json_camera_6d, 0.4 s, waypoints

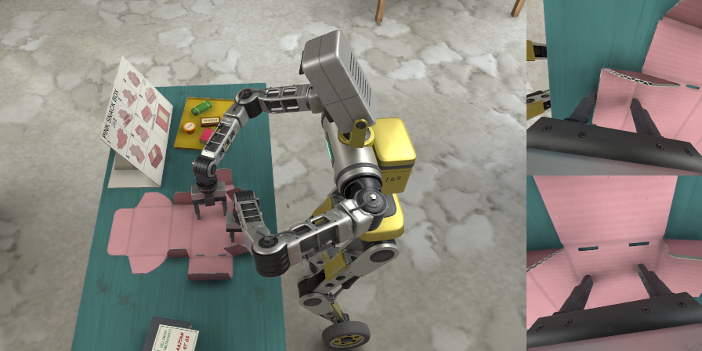R -176 131 1697, 4 76 65, 99 -14 10, 80. L -64 205 1622, -5 63 78, -100 -1 -5, 60. Base. Camera 1422, -1 -62 -78
{"right": {"position": [-0.176, 0.131, 1.697], "rotation": [-0.161, -0.636, 0.755, 0.986, -0.136, 0.096], "gripper": 0.080}, "left": {"position": [-0.064, 0.205, 1.622], "rotation": [0.022, 0.780, -0.625, -0.999, -0.012, -0.050], "gripper": 0.060}, "base": [0.000, 0.000, 0.000]}

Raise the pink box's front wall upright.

{"right": {"position": [-0.177, 0.140, 1.709], "rotation": [-0.162, -0.635, 0.755, 0.986, -0.135, 0.098], "gripper": 0.080}, "left": {"position": [-0.085, 0.192, 1.603], "rotation": [0.023, 0.781, -0.625, -0.999, -0.009, -0.049], "gripper": 0.060}, "base": [0.000, 0.000, 0.000]}
